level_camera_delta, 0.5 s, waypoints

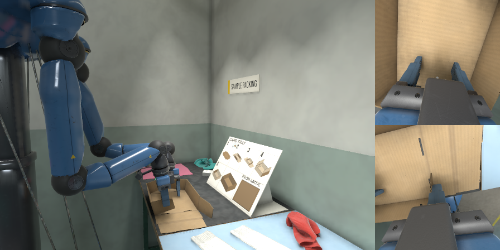R -89 401 873, 14 99 4, 25 0 -97, 0. L -86 444 1057, 6 97 -25, -97 0 -25, 69. Base. Camera 462, 0 10 100, 100 1 0

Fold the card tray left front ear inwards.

R543461499499500504501 L499508500500500501501 B500500500
